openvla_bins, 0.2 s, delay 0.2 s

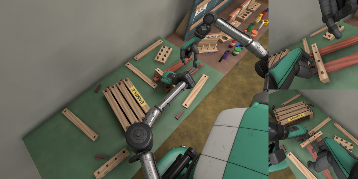R 300 -150 791, 27 86 43, -83 -2 55, 19, tips 15 23 124, 15 70 126, 6 43 74, -10 40 66, -21 39 59. L 212 -45 867, 20 36 91, 69 61 -39, 0, tips 15 -37 124, 16 -56 125, 7 -45 63, -10 -42 56, -22 -42 51. Base. Camera 828, -6 -52 -85

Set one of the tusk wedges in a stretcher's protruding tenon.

128 128 128 128 128 128 50 128 128 128 128 128 128 128 128 128 128 128 128 128 128 128 127 127 125 128 128 128 7 128 129 128 128 127 128 128 128 128 128 128 128 128 128 128 128 128 128
